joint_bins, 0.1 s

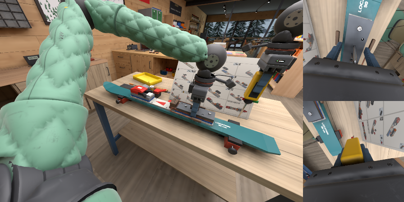R joints 132 37 -112 110 -58 85 -25, 666 -105 1049, 0 0 -100, 100 0 0, 42. L joints -45 143 63 129 119 -71 -11, 538 75 948, 0 0 -100, -100 0 0, 68. Torso joints 445. Base. Camera 136 48 1224, 70 45 -55, 54 -84 0

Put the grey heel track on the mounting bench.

128 128 128 128 128 128 128 74 128 128 128 128 128 128 128 66 128 128 128 128
